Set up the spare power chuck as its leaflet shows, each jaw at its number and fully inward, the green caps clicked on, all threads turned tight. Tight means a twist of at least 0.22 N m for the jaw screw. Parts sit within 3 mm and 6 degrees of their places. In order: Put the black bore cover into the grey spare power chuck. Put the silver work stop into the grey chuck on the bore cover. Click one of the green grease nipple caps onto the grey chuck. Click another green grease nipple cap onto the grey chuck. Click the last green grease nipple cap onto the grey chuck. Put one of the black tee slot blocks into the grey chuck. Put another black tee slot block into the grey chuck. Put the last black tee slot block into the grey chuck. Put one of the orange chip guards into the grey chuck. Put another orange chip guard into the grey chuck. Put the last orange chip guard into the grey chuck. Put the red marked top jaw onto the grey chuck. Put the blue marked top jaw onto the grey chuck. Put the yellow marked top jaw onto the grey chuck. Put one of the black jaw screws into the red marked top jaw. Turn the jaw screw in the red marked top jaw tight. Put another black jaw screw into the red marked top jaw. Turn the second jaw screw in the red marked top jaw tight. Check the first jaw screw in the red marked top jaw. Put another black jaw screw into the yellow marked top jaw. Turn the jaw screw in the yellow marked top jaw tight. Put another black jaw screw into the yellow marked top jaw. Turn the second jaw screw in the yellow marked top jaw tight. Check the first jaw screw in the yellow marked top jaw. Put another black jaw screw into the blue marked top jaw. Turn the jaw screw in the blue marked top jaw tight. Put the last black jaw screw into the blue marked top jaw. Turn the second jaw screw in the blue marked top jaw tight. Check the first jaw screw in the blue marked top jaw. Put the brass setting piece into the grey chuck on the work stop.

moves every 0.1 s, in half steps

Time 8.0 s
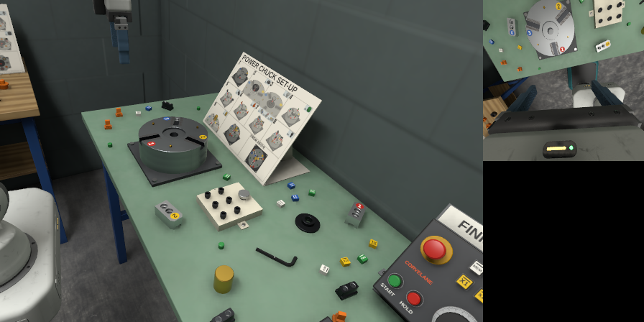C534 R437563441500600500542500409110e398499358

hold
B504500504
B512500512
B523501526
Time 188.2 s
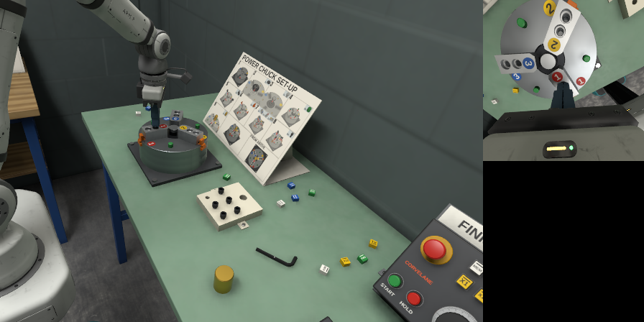C534 R452618458500600500519500402000e417509389

R500500500500380500500
R498500499501380498500
R498500499500380497500
R500500500498382499500
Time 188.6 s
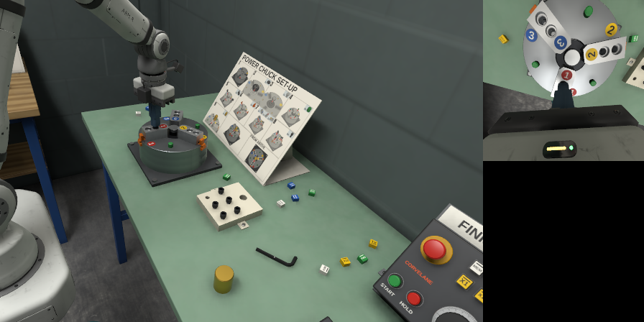C534 R452618458500600500589500454000e417508389

R500500500500382500500
R501500498500380500500
R501498498498380499500
R500500500498382499500
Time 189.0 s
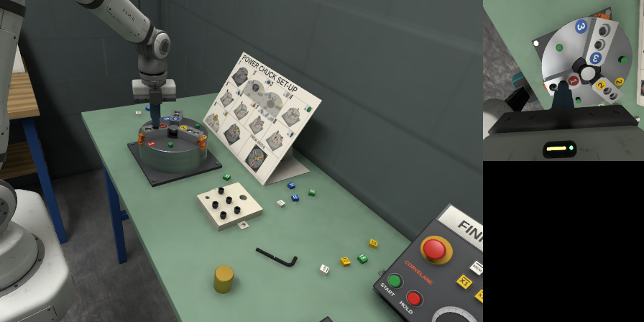C534 R452618458500600500591500540000e417509389

R499500502500382500500
R500500500500380500500
R500498500500380500500
R500500500500380500500
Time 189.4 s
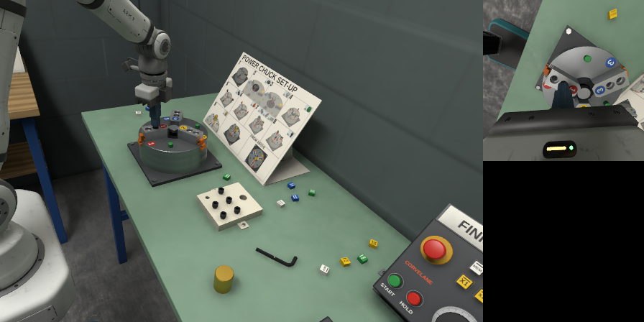C534 R452618458500600500525500597000e417509389

R500500500500382500500
R500500500500382500500
R500500500500380500500
R500500500500384500500
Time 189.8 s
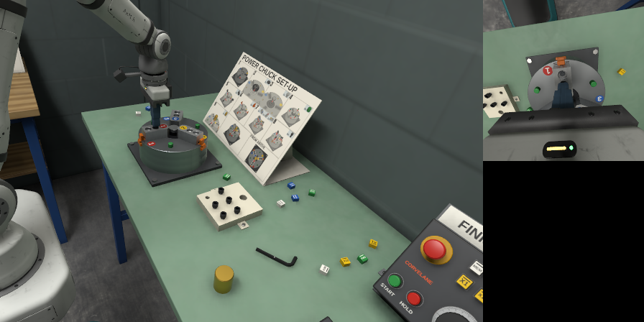C534 R452618458500600500441500580000e417509389

R500506497501420498500
R498516499501470498500
R498516499500532500500
R498518499499582502500
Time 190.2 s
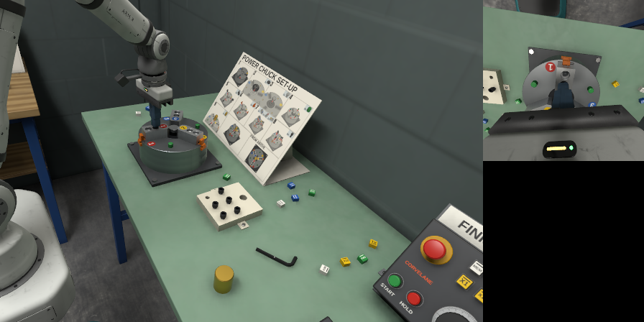C534 R452619458500600501436500577000e417509389

R500518500499606502500
R500518500499614502500
R500518500499614502500
R500518500499614502500
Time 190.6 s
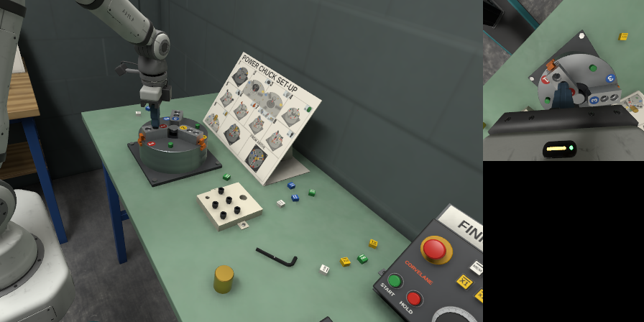C534 R452619458500600500513500599000e417509389

R500518500499614502500
R500518500500614500500
R500518500500614500500
R500518500499614502500
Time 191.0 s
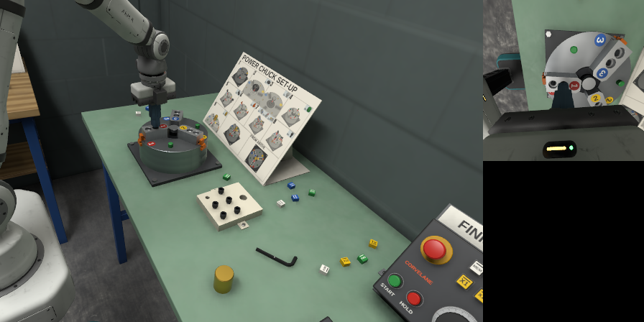C534 R452619458500600500582499557000e417509389

R500518500499614502500
R501518498500614500500
R501518498500612500500
R501518498500612503500
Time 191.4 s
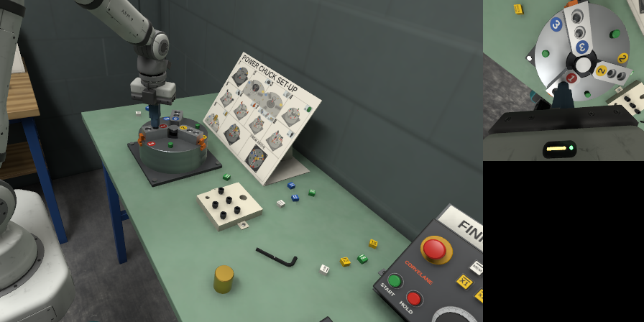C534 R452619458501600501597500478000e417509389

R501518498500614503500
R501518498499614502500
R501518498499614502500
R501518498499614502500
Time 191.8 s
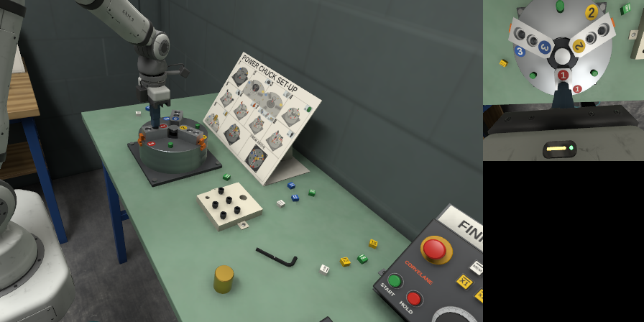C534 R452619458500600501549501413000e417509389

R501518498499614502500
R501518498499614502500
R501518498499614502500
R501518498499614502500
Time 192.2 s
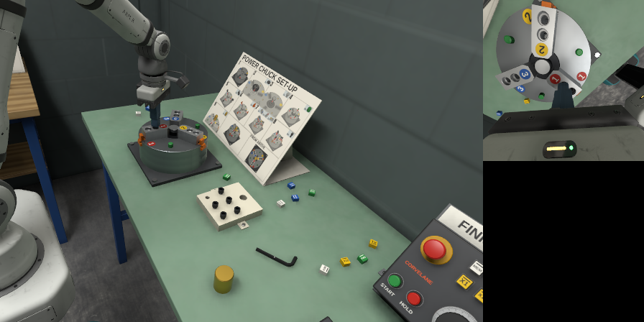C534 R452619458500600501468501405000e417509389

R501518498497614500500
R500518497497614500500
R500518497500612500500
R500518497500612500500
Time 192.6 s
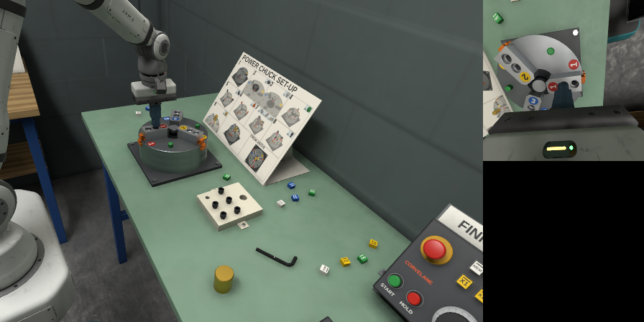C534 R452619458501600501408501460000e417509389

R500518497499614502500
R500518497499612502500
R500518497499576502500
R500518497499532502500
